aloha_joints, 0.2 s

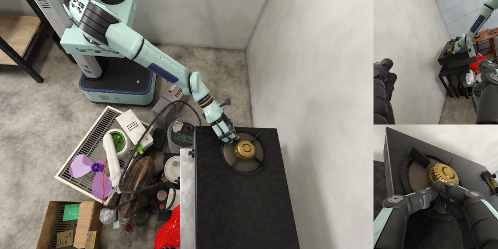R joints 49 44 25 86 46 -38 4, 749 -722 740, 68 -57 -47, -32 -80 51, 0, tips 0 -7 175, 15 3 176, -15 9 178. L joints -16 12 -21 126 71 74 -94, 557 37 1011, 39 -92 -7, -86 -34 -38, 152, tips 0 92 177, 15 -91 178, -15 -91 178. Torso joints 287. Camera 533 -1012 1481, 2 41 -91, 100 5 5
[-0.282, 0.218, -0.363, 2.191, 1.241, 1.297, -1.648, 1.00, 0.000, 0.092, 0.177, 0.015, -0.091, 0.178, -0.015, -0.091, 0.178, 0.858, 0.759, 0.440, 1.507, 0.800, -0.665, 0.070, 0.00, 0.000, -0.007, 0.175, 0.015, 0.003, 0.176, -0.015, 0.009, 0.178, 0.287]

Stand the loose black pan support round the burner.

[-0.282, 0.217, -0.363, 2.191, 1.241, 1.297, -1.648, 1.00, 0.000, 0.092, 0.177, 0.015, -0.091, 0.178, -0.015, -0.091, 0.178, 0.859, 0.758, 0.440, 1.508, 0.802, -0.661, 0.068, 0.00, 0.000, -0.009, 0.174, 0.015, 0.006, 0.176, -0.015, 0.011, 0.177, 0.287]
